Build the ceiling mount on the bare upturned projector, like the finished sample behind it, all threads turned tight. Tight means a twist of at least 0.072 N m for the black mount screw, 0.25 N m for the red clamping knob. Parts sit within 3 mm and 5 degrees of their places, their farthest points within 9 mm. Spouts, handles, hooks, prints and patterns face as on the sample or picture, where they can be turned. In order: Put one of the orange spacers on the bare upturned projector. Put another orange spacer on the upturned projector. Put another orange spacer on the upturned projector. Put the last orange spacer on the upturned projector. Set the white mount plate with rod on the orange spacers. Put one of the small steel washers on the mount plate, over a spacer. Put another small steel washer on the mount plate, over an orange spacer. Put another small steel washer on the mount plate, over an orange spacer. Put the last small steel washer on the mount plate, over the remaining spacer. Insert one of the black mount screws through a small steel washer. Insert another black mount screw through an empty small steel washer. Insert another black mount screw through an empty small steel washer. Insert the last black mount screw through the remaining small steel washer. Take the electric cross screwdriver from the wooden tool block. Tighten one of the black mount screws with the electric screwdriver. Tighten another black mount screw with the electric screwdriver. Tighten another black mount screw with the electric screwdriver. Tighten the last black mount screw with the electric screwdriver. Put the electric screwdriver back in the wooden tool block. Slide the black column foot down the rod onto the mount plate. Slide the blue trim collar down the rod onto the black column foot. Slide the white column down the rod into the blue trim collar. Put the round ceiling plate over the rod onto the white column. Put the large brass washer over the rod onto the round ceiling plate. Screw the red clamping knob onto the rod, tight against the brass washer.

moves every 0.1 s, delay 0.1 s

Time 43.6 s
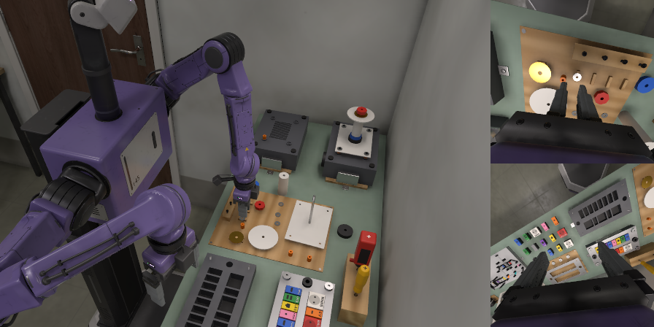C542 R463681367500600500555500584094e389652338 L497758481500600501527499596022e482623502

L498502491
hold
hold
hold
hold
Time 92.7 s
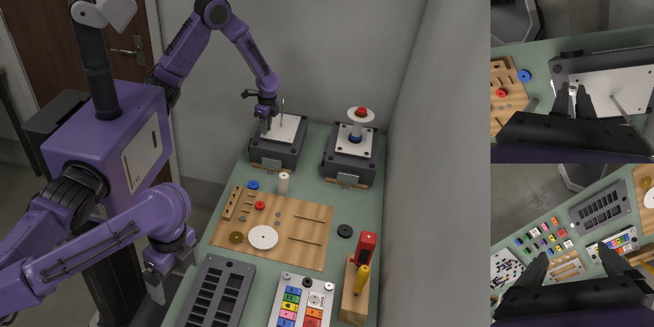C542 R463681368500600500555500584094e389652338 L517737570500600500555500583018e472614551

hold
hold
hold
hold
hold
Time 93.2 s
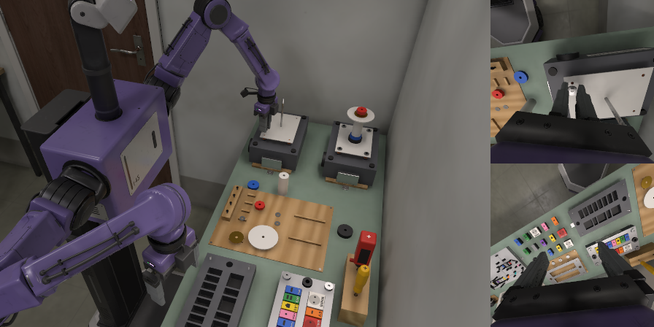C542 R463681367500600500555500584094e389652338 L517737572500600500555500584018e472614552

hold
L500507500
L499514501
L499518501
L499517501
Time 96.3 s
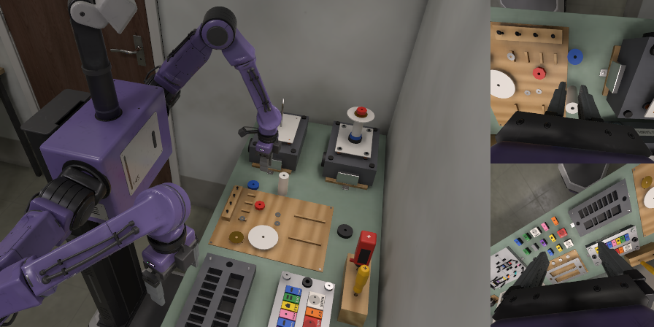C542 R463681367500600500555500584094e389652338 L517745521500600501538499592026e479614521

L524531434499492500500
L524534436499493500500
L522535444499494500500
L517534457499495499500
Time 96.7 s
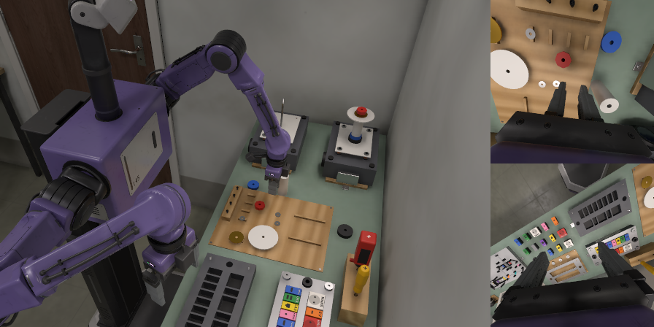C542 R463681367500600500555500584094e389652338 L524754501499600501531499595026e484623505

L511527472
L506517485
hold
hold
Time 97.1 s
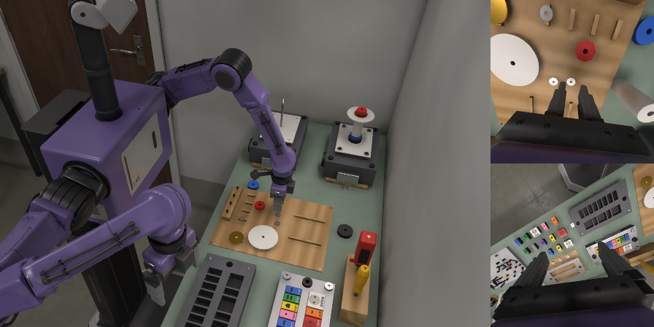C542 R463681367500600500555500584094e389652338 L527762492500600500528500596026e488633498

hold
hold
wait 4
L500508500
L500516500
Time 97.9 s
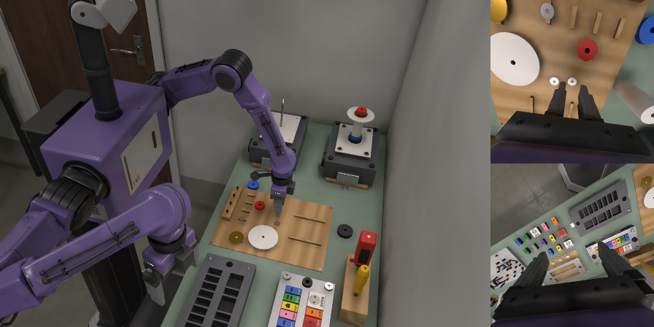C542 R463681367500600500555500584094e389652338 L527762492500600500528500596026e488633498

L500522500
L500524500
L500520500
L500516500
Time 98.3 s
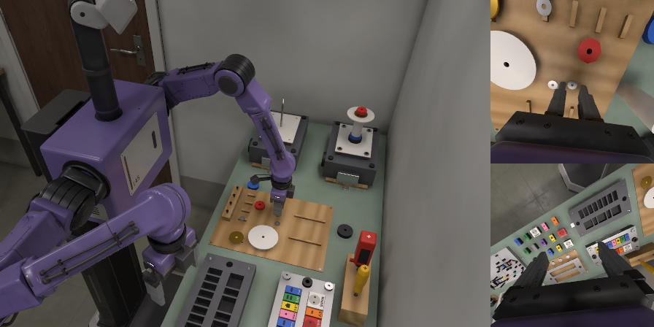C542 R463681367500600500555500584094e389652338 L527768492500600500528500596026e490637497

L500510500
L500505500
hold
hold
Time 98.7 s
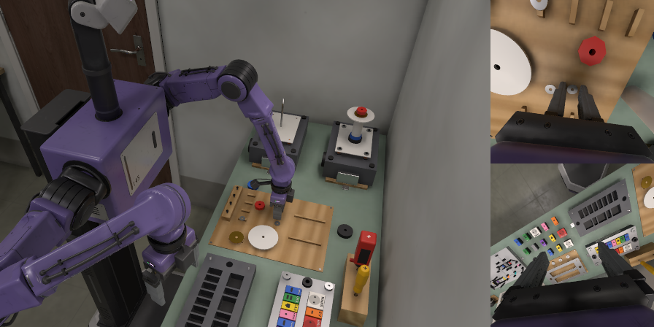C542 R463681367500600500555500584094e389652338 L528772492500600500528500596026e492641497

L500500500500500500474
hold
hold
hold
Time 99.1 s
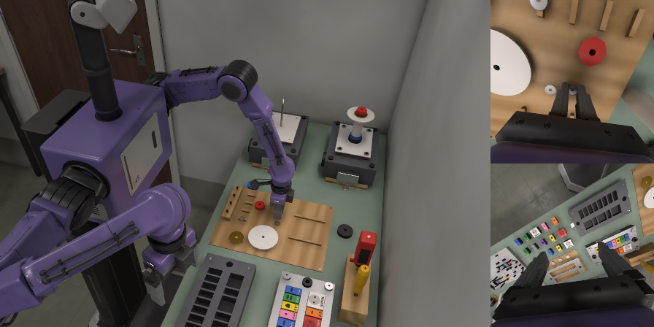C542 R463681367500600500555500584094e389652338 L527772492500600500528500596019e492641497

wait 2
L500487501
L501472503
L504453511500499500500
L508442520
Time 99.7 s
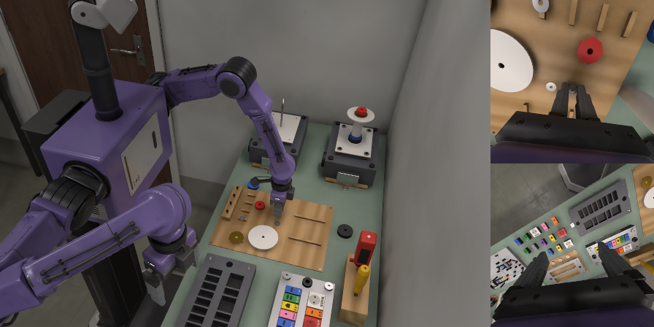C542 R463681367500600500555500584094e389652338 L528767492500600500527500596019e491638497

L513440534500498501500
L517444545
L522453555500498501500
L525461562e496481535
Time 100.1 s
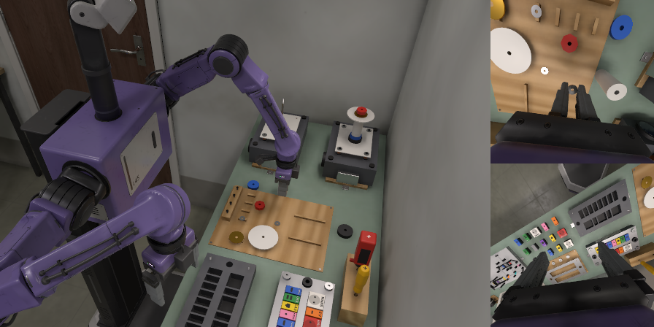C542 R463681367500600500555500584094e389652338 L532750502500600500526500597019e486626504

L526468566500498500500
L526474569500498500500
L525478572
L524481574501498500500
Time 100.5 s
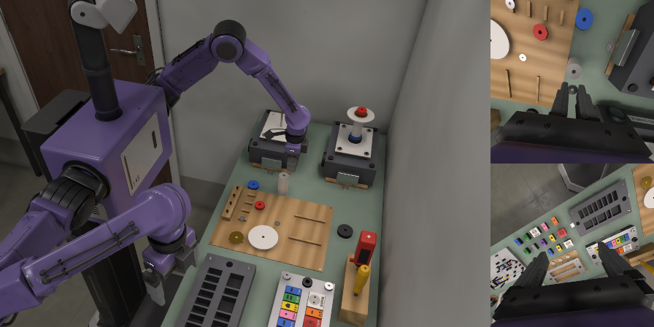C542 R463681367500600500555500584094e389652338 L540740522500600499524501597019e485621516

L521484575501498500500
L518486576501498500500
L515489577501498500500
L513491578501498500500
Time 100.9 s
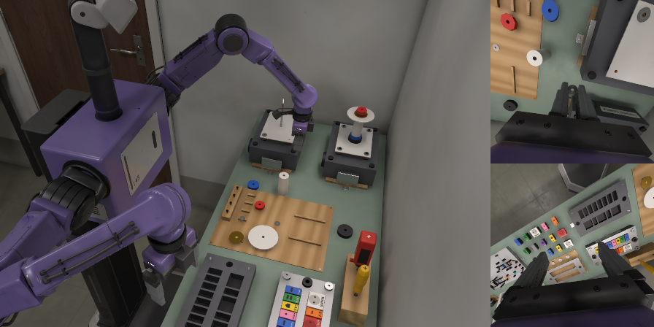C542 R463681367500600500555500584094e389652338 L547735544500600500522501597019e487622528

L510494579500498500500
L507496579500498500500
L505498580500498500500
L503500579501498499500
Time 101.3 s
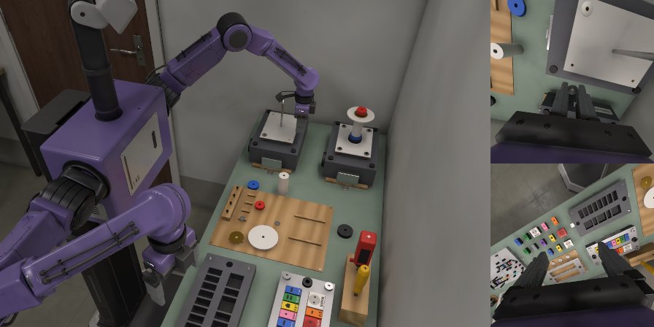C542 R463681367500600500555500584094e389652338 L550733568499600499520501598019e488626542

L502504579501498499500
L501507576
L501512563
L501515548501499500500
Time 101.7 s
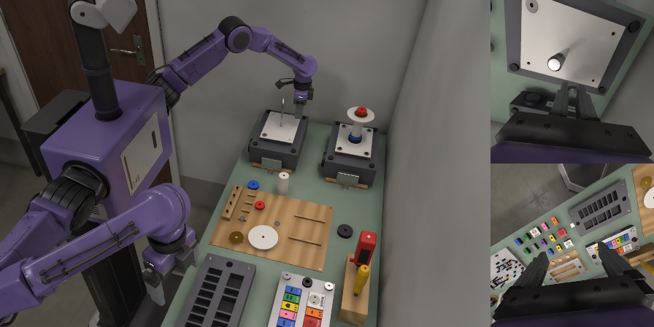C542 R463681367500600500555500584094e389652338 L551734592500600499519501598019e489634555

L501513529
hold
hold
hold
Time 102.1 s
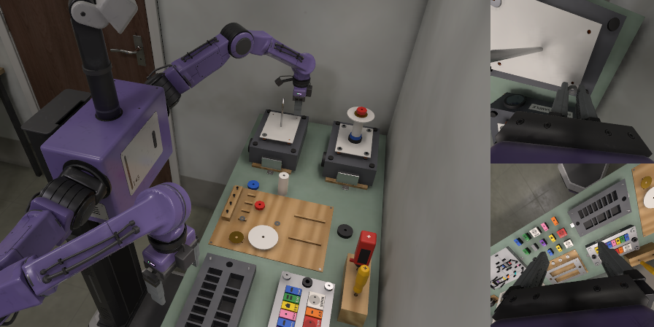C542 R463681368500600500555500584094e389652338 L551737601500600500518500598019e490641561

hold
hold
hold
hold
hold
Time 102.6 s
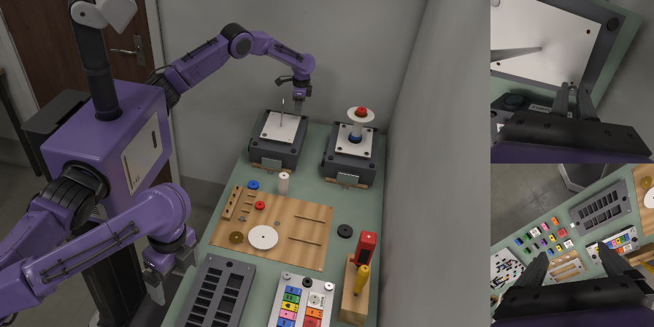C542 R463681367500600500555500584094e389652338 L551737601500600500518500598019e490642561

L500507500
L500514500
L499518500
L500517500
L500513500
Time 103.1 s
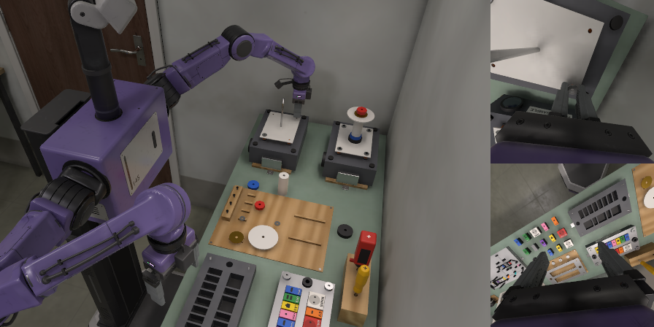C542 R463681367500600500555500584094e389652338 L551741601500600500518500598019e490644562

L500509500
L500506500
hold
L500501500
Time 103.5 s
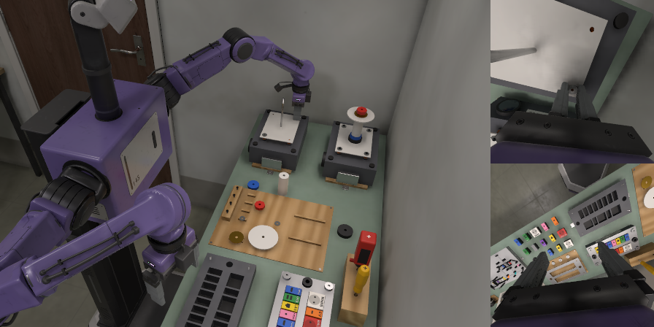C542 R463681367500600500555500584094e389652338 L551744601500600500518500598019e491646562

hold
hold
L500500500500500500511
hold
hold
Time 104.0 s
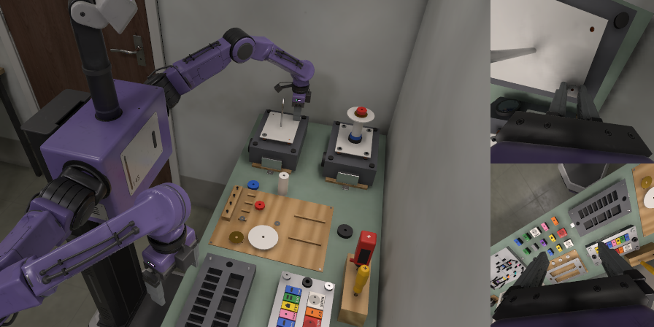C542 R463681367500600500555500584094e389652338 L551744601500600500518500598030e491646562

hold
L500493497
L499482493e499485492
L499474478
L498473458500501500500
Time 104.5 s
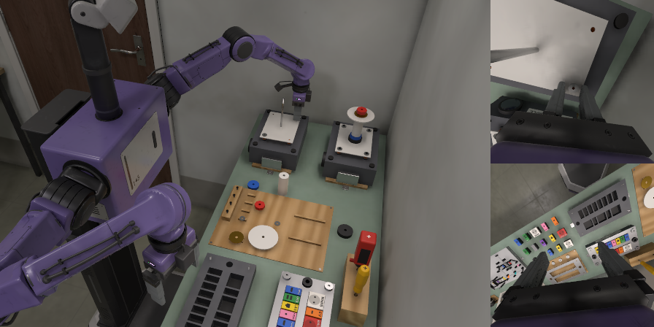C542 R463681368500600500555500584094e389652338 L551742600500600500518500598030e491645562

L498478439
L497485427
L496492422500502500500
L496496420
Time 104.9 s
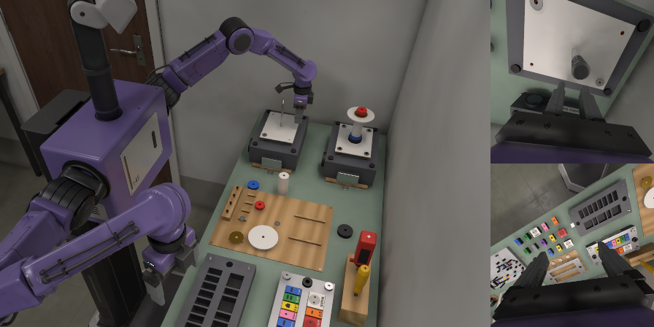C542 R463681367500600500555500584094e389652338 L551735583500600501519499598030e490633552

L495500420499502500503
L493502420499502501500
L491504419
L488506419500502501500
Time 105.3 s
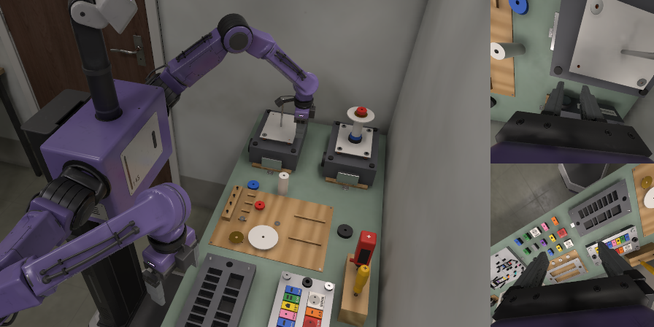C542 R463681367500600500555500584094e389652338 L549735559500600500521500598033e489626539

L486508420500502500500
L483511422500502500500
L481513423499502500500
L478515424499502500500e494498455
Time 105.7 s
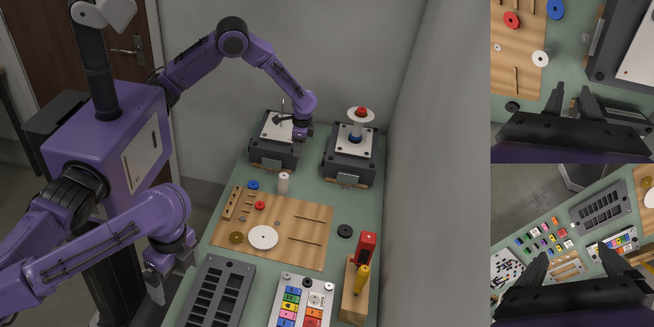C542 R463681367500600500555500584094e389652338 L545738534500600501523499597033e488622526

L476517424499502500500
L474519425
L473522426500502501500
L473525428
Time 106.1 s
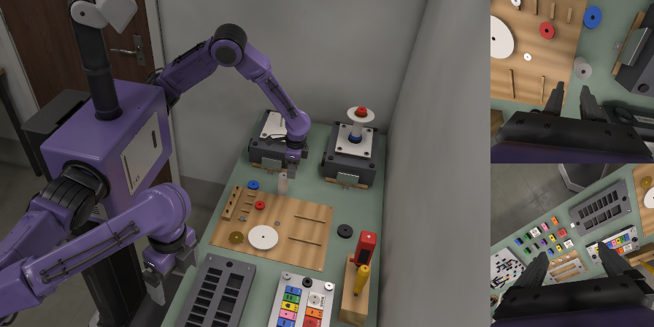C542 R463681367500600500555500584094e389652338 L538743511500600500524500597033e486622512

L473530431499502501500
L474536435499502500500
L478540445
L484540460
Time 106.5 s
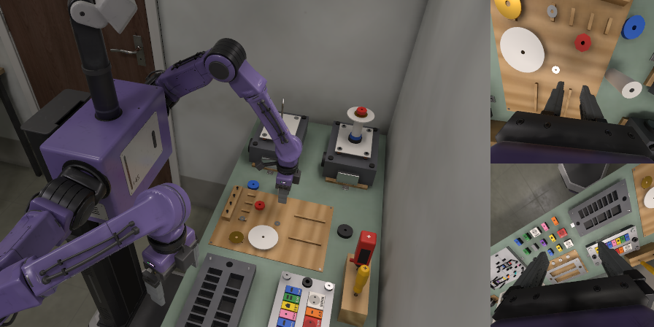C542 R463681367500600500555500584094e389652338 L530752490500600500526500596033e484626499

L490533476e509524488
L495521488e507514497
hold
hold
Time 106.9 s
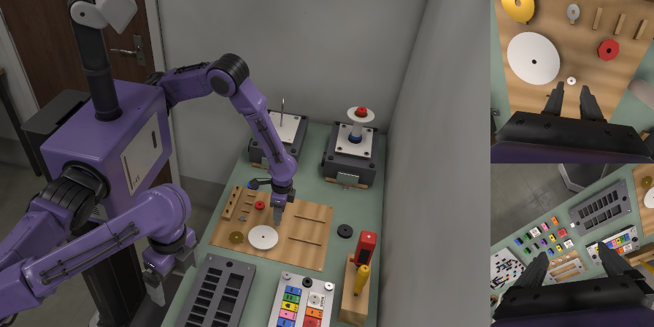C542 R463681367500600500555500584094e389652338 L526762482500600500527500596033e486634493

hold
hold
hold
hold
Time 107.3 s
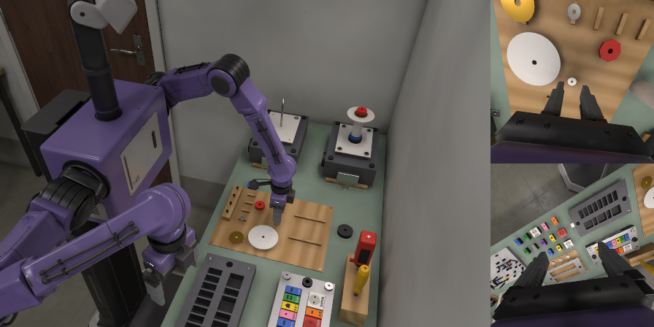C542 R463681367500600500555500584094e389652338 L526762482500600500527500596033e486634493

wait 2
L500508500
L500516500
L500523500
L500524500500501500500
